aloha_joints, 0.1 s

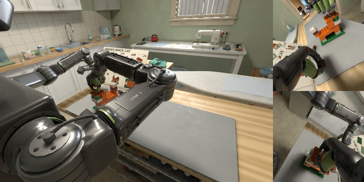R joints 91 13 -82 98 89 -62 6, 403 121 135, -1 -1 -100, 17 98 -1, 1, tips 18 35 105, 18 60 106, 6 43 70, -10 40 62, -21 40 56. L joints 74 34 -48 45 96 -99 -81, 578 281 81, -1 -3 -100, 1 100 -3, 25, tips 15 -25 124, 23 -65 126, 6 -65 125, -10 -42 56, -22 -42 51. Torso joints 375. Base. Camera 0 -407 490, 72 47 -51, 52 -85 -6
[1.298, 0.594, -0.840, 0.784, 1.675, -1.729, -1.406, 0.26, 0.015, -0.025, 0.124, 0.023, -0.065, 0.126, 0.006, -0.065, 0.125, -0.010, -0.042, 0.056, -0.022, -0.042, 0.051, 1.583, 0.225, -1.425, 1.704, 1.553, -1.080, 0.098, 0.01, 0.018, 0.035, 0.105, 0.018, 0.060, 0.106, 0.006, 0.043, 0.070, -0.010, 0.040, 0.062, -0.021, 0.040, 0.056, 0.375, 0.000, 0.000, 0.000]

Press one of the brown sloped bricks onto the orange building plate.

[1.298, 0.594, -0.840, 0.781, 1.675, -1.729, -1.409, 0.11, 0.019, -0.063, 0.108, 0.021, -0.044, 0.117, 0.005, -0.046, 0.117, -0.010, -0.043, 0.056, -0.021, -0.041, 0.052, 1.585, 0.220, -1.412, 1.659, 1.578, -1.093, 0.052, 0.11, 0.018, 0.029, 0.106, 0.017, 0.065, 0.107, 0.006, 0.044, 0.072, -0.010, 0.040, 0.064, -0.021, 0.040, 0.057, 0.375, 0.000, 0.000, 0.000]
